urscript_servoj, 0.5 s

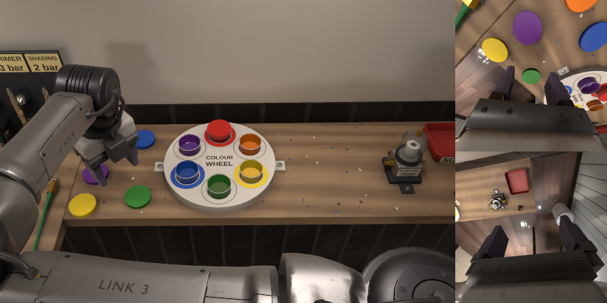R joints 111 37 -87 107 -69 100 -107, 459 -139 310, 0 0 -100, 0 -100 0, 94. L joints 91 86 -100 98 -91 81 -126, 418 569 68, 0 0 -100, 67 -75 0, 56. Torso joints 459. Base. Camera -66 379 637, 66 -2 -75, -4 -100 -1
servoj([1.9455, 0.6441, -1.5167, 1.8702, -1.1972, 1.7420, -1.8744]) # right
rq_move(0) # right
servoj([1.5875, 1.5014, -1.7484, 1.7114, -1.5934, 1.4094, -2.2019]) # left
rq_move(102) # left
set_torso([0.459])
set_base([0.000, 0.000, 0.0000])

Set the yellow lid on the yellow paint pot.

servoj([1.5262, 1.5935, -1.7568, 1.6212, -1.5879, 1.3422, -2.4705]) # left
